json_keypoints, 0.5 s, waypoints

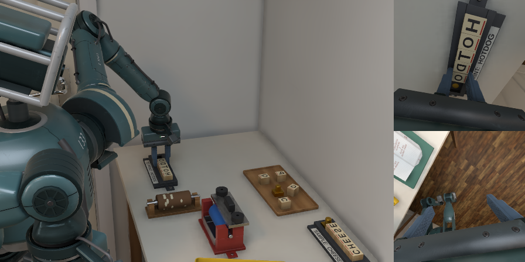R 396 -332 331, 0 0 -100, 0 -100 0, 110. L -7 593 31, -9 12 -99, -76 -65 -1, 27. Base. Camera 744 -711 830, -39 82 -42, 90 43 0
{"right": {"points": [395.5, -331.7, 451.0, 395.6, -266.6, 331.0, 395.5, -396.6, 330.9]}, "left": {"points": [2.8, 578.5, 149.2, -25.4, 577.5, 30.2, 10.4, 608.0, 30.8]}, "base": [0.0, 0.0, 0.000]}

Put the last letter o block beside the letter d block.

{"left": {"points": [2.5, 579.4, 149.2, -29.7, 573.2, 30.1, 14.9, 612.0, 30.7]}, "base": [-0.1, -0.1, 0.000]}
